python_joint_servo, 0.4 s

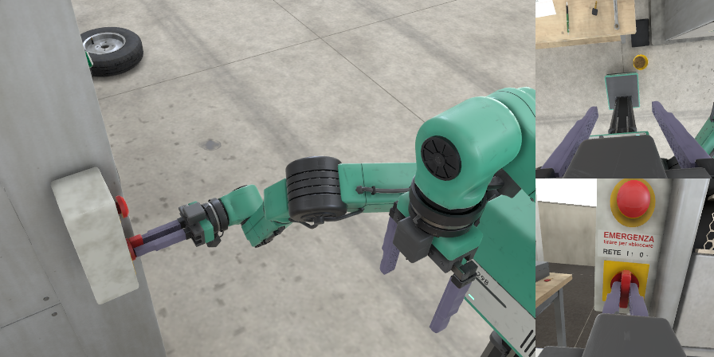R joints 104 17 147 94 158 91 31, 555 -490 1119, 100 0 0, 0 -100 0, 12. L joints 143 7 -84 79 142 -108 84, 327 -53 1378, 0 0 -100, 0 -100 0, 80. Torso joints 876. Camera 648 163 1902, -35 -62 -70, -87 49 1
right.servo_j([1.811, 0.300, 2.559, 1.632, 2.765, 1.592, 0.533])
right.gripper.move(0.012)
left.servo_j([2.493, 0.125, -1.469, 1.384, 2.473, -1.881, 1.460])
left.gripper.move(0.080)
torso.move(0.876)

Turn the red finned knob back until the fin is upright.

right.servo_j([1.806, 0.307, 2.567, 1.628, 2.770, 1.609, 0.524])
right.gripper.move(0.030)
left.servo_j([2.493, 0.129, -1.470, 1.388, 2.473, -1.880, 1.459])
